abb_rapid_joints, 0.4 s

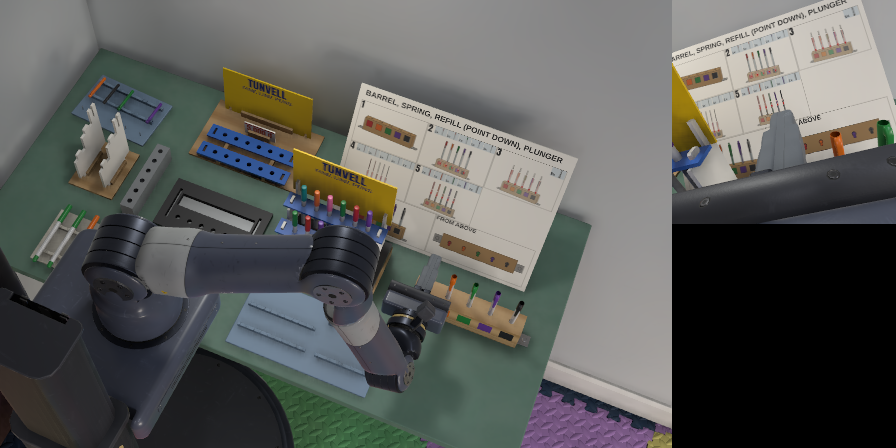R joints 80 73 85 98 87 22, 359 -428 162, 100 2 0, 2 -100 0, 0. Torso joints 572. Base. Camera -488 -543 1689, 48 17 -86, 41 -91 4
MoveAbsJ [80.0,72.6,85.1,98.2,86.6,21.8], vmax, fine, tool0;
g_MoveTo 0.0;
Set_torso [572.1];
Set_base [0.0,0.0,0.0];

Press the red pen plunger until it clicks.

MoveAbsJ [79.9,73.6,84.5,98.3,86.7,21.4], vmax, fine, tool0;
Set_base [0.0,-0.1,0.0];
